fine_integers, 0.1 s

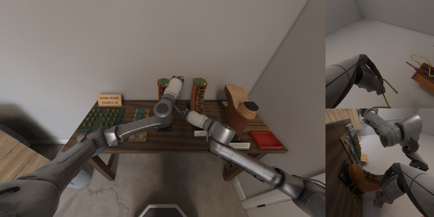R 600 -140 138, 81 15 -56, 18 85 49, 5, tips 17 35 122, 19 67 123, 7 47 80, -11 44 71. L 691 -90 311, 93 -17 -33, -26 34 -90, 0, tips 19 -44 123, 19 -59 125, 7 -49 67, -12 -46 60. Base. Head 0 42. Camera 139 -1 617, 74 0 -67, 0 -100 0
59979,-13976,13818,4876,21485,4644,515,1719,3544,12212,1871,6669,12343,683,4688,8016,-1069,4371,7089,69068,-8965,31056,-10639,17383,-9598,0,1851,-4417,12326,1944,-5915,12471,685,-4872,6743,-1159,-4627,5999,0,0,0,1,7323

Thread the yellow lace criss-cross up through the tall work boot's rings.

59642,-13203,13884,3575,21092,3766,524,1708,3543,12206,1869,6650,12333,678,4654,7992,-1067,4370,7099,69125,-9467,37000,-10124,17179,-9552,0,1938,-5378,11992,2088,-5057,12044,687,-4806,6764,-1161,-4629,5991,-5,-4,0,-7,7321
